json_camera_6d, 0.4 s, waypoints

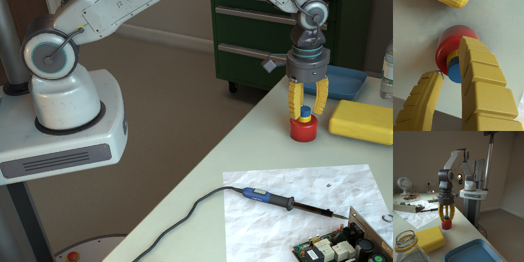R 254 -49 1144, 8 82 57, 20 54 -82, 39. Camera 701, -9 -82 -57
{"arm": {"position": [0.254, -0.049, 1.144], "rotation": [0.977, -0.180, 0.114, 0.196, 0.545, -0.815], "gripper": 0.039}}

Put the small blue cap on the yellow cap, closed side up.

{"arm": {"position": [0.247, -0.079, 1.122], "rotation": [0.977, -0.182, 0.112, 0.195, 0.545, -0.815], "gripper": 0.055}}
